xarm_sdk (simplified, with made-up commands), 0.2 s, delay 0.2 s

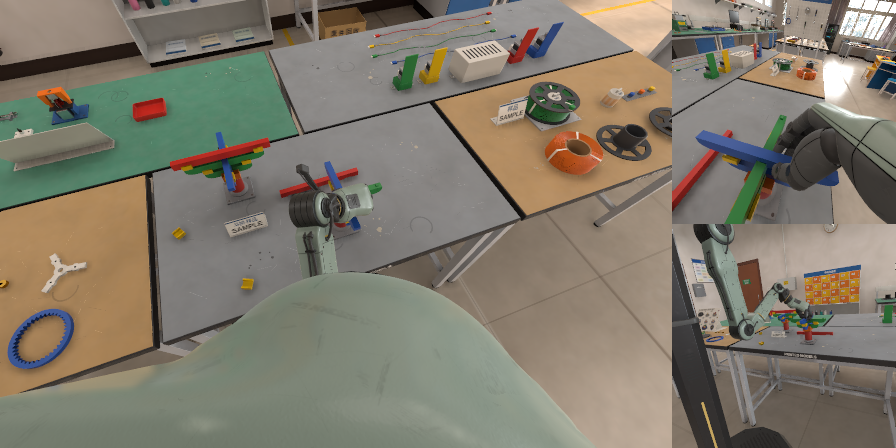R 564 64 184, 40 21 -89, 46 -89 0, 12, tips 19 38 148, 31 69 150, 8 70 149, -14 52 67. Base. Head 10 60. Camera 96 12 870, 49 9 -87, 17 -98 0
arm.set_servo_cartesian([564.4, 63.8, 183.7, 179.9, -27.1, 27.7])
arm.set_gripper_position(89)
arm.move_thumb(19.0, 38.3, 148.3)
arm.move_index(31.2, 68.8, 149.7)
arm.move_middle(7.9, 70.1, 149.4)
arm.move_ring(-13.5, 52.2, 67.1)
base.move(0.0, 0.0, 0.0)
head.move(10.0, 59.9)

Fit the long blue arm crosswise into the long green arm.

arm.set_servo_cartesian([564.9, 63.0, 172.7, 179.9, -27.1, 27.2])
arm.set_gripper_position(0)
arm.move_thumb(22.0, 63.0, 139.7)
arm.move_index(28.2, 55.5, 144.6)
arm.move_middle(7.3, 60.7, 144.9)
arm.move_ring(-13.5, 52.3, 67.1)
